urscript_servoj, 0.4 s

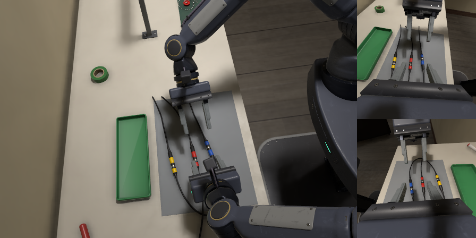R joints -1 52 -1 79 41 62 61, 548 -23 98, -8 81 -58, 100 10 0, 54. L joints 10 43 7 90 33 49 68, 538 85 96, 8 -75 -65, -99 -11 0, 55. Torso joints 528. Camera 576 309 795, 3 -46 -89, -99 10 -9
servoj([-0.0125, 0.9132, -0.0248, 1.3702, 0.7121, 1.0822, 1.0691]) # right
rq_move(129) # right
servoj([0.1788, 0.7572, 0.1250, 1.5707, 0.5763, 0.8592, 1.1821]) # left
rq_move(129) # left
set_torso([0.528])

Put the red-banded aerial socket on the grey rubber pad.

servoj([0.0258, 0.7887, -0.0385, 1.4663, 0.6882, 1.1358, 1.0501]) # right
servoj([0.2285, 0.6242, 0.1174, 1.6681, 0.5720, 0.9187, 1.1622]) # left
